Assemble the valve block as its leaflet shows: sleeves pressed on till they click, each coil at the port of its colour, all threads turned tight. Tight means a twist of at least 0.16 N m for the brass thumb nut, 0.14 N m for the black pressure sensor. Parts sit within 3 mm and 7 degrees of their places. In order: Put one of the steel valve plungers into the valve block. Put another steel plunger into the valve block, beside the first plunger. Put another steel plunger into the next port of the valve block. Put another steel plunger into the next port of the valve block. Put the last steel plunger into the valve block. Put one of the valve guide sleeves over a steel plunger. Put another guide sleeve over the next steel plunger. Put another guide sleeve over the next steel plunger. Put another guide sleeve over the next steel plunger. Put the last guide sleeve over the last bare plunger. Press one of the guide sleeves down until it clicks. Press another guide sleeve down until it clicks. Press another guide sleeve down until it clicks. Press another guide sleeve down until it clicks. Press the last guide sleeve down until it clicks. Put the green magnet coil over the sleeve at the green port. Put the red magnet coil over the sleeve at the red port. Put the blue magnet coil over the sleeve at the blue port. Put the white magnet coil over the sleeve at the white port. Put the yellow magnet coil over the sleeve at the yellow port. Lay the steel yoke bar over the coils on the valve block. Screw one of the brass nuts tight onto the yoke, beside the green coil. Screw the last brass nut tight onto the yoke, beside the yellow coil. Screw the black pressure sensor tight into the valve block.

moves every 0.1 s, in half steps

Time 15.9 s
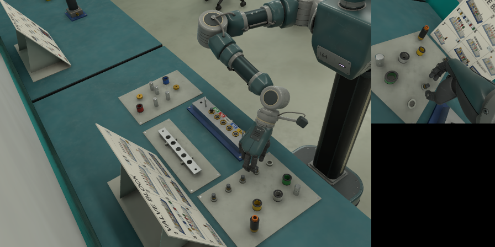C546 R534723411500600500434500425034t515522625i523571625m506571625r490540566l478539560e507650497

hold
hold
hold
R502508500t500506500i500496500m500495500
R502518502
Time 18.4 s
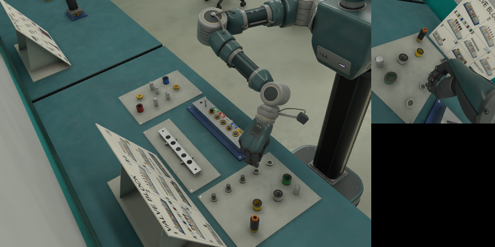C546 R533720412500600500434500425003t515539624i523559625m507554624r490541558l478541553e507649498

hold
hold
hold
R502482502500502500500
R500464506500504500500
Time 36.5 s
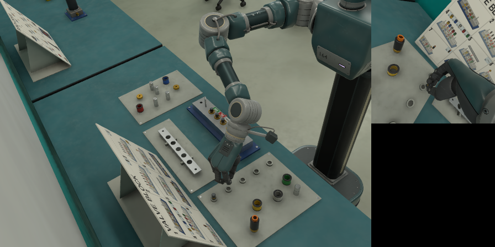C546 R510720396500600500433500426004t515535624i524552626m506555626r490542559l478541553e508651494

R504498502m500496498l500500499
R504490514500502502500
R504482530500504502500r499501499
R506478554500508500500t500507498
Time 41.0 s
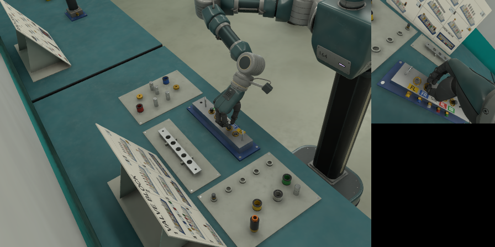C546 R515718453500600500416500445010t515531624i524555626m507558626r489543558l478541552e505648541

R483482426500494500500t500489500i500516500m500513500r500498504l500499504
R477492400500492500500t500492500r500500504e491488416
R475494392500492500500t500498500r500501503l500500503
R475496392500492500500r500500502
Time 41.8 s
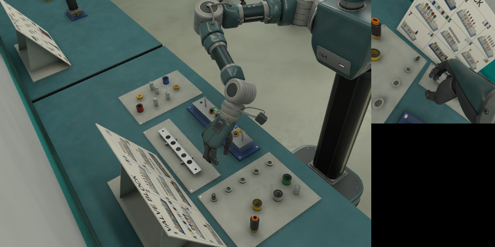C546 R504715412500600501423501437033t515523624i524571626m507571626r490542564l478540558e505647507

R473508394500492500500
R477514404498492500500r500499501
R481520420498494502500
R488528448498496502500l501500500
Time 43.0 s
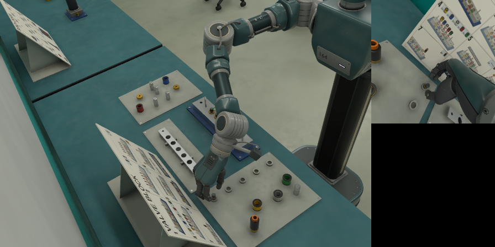C546 R497723388500600500427500431033t515523624i524571626m507571626r490540566l479539559e511654486

R504510500t500503500i500496500m499496500
R504518502t500505500i500494500m499494500
R504522502t500505500i500494500m500494500
R502516500t500504500i500493499m500494499
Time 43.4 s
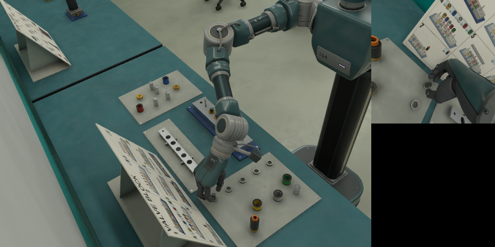C546 R498726388500600500427500431024t515527624i524566626m506566626r490540566l479539559e511656486

R504510500t500504500i500493499m500494499
R504504500t500504500i500494500m500494500
Rt500504500i500496500m500495500
R502500500t500504500i500496500m500495500
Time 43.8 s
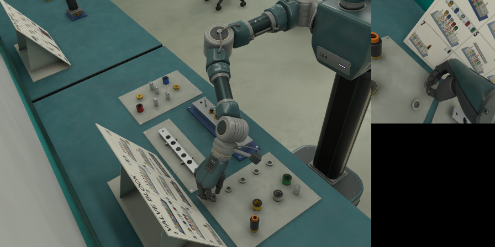C546 R498728388500600500427500431012t515532624i524558625m506558625r490540566l479539559e511657486

Rt500505500i500495500m500495500
Rt500505500i500495500m500495500
Rt500501500i500498500m500497500
Rt500505498i499498499m500498498
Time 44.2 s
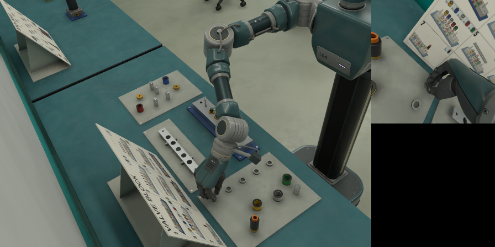C546 R498728388500600500427500431005t515534625i525555626m506554626r490540566l479539559e511657486

Rt501508497i498497498m500498498r500500497l500500497
R502498500l501500497
R502490500t500508498i499495499m500496499r500500497
R502480500r500500497l501501498
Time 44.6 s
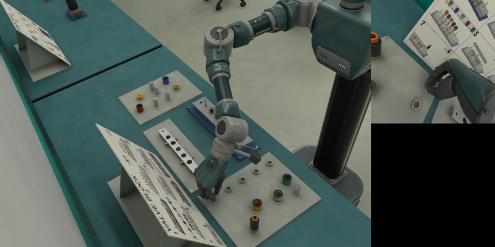C546 R498727388500600500427500431004t515536624i524555626m506554625r490540563l479539557e511656486

R504470500l500500498
R502464500r500500497l500500498
R502468500t501508498m499496498r500501497l500500498
R502480500
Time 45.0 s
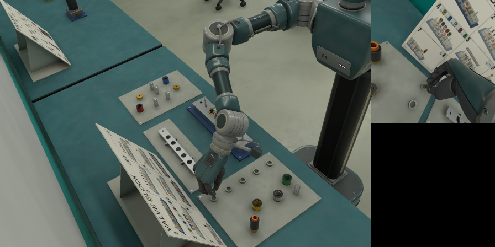C546 R498721388500600500427500431004t515536624i524554626m506554626r490541559l479540554e511653487

R502488500
Rr500501499l500501499
hold
hold
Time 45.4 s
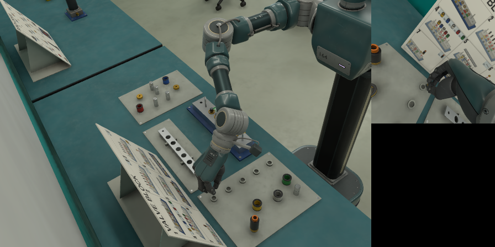C546 R498719388500600500427500431003t515536624i524554626m506554626r490542558l478541553e511652487

R508492510500502500500
R514484524
R520478546500504502500
R527480566500506500500
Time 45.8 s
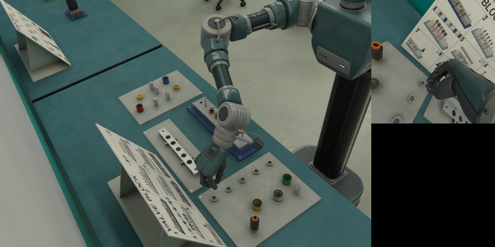C546 R500717393500600500426500433003t515536624i524554626m506554626r490542558l478541552e509650491

R533482580500508500500
R537484590502508500500
R539486592502508500500
R539488594502508500500
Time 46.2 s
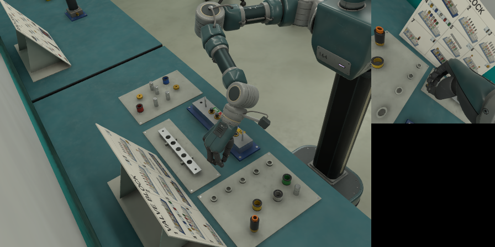C546 R507714411500600500422500437003t515536624i524554626m506554626r490542558l478541552e505646506

R537488594502508500500
R539488592502508500500
R539488592502508500500e497486568
R537490588502508498500e499488568
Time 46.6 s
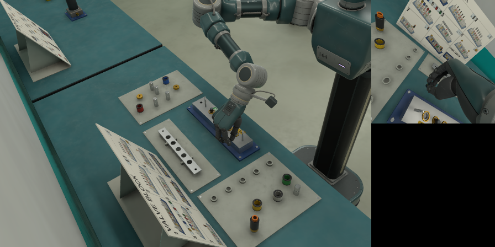C546 R514711431499600500419499442003t515536624i524554626m506554626r490542558l478541552e503644521

R533490580502506498500e503492560
R527494566502506500500e504496550
R520500544
R512506524
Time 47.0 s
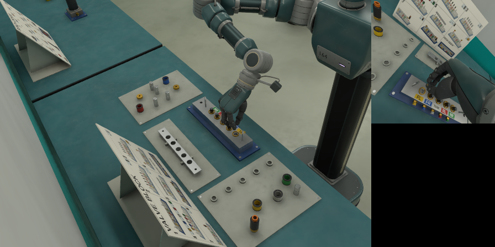C546 R519710445499600500417499445003t515536624i524554626m506554626r490542558l478541552e504642531

R508508510
R504506504
R502504500
hold
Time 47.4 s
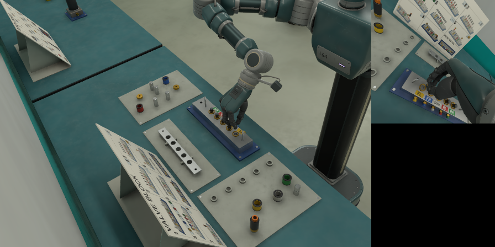C546 R520711446500600500417500445003t515536624i524554626m506554626r490542558l478541552e504643532

hold
hold
R504510500
R506522500
R506528500
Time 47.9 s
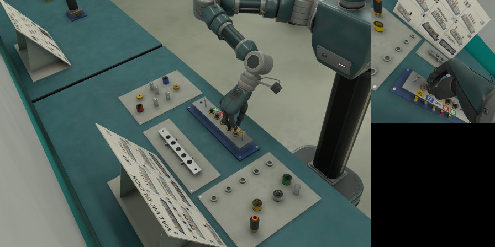C546 R520714447500600500417500445003t515536624i524554626m506554626r490542558l478541552e504645531

R504526498
R502518498
R502514500t500506498i499495497l500501500
R504510500
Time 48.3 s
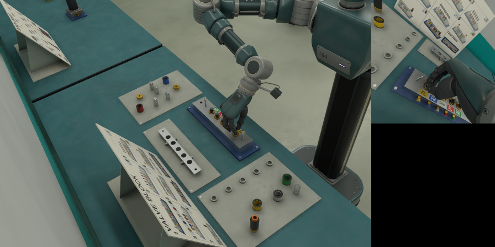C546 R520718446500600501417500445003t515536624i524554626m506554626r490542558l478541552e503647531

R504508500
R502506500
R502508500
R502506500
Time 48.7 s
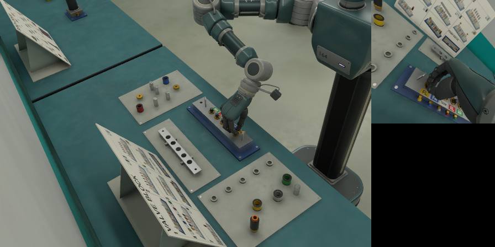C546 R520720447500600500417500445003t515536624i524553625m506554625r490542558l478542552e503648531

R502504500
R502502500
hold
hold
hold
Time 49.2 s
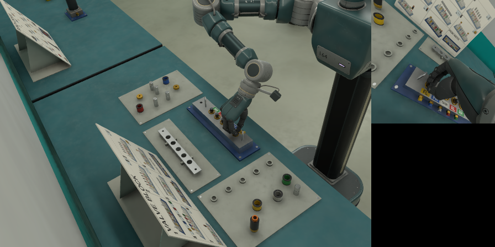C546 R520721447500600500417500445003t515536624i524553625m506554625r490542558l478542552e503649531

Rt500504499i499498500m500498499
R502496500t500499500i500499500m500499500
Ri500501500m500501500
R502496498t500498500i500502500m500502500
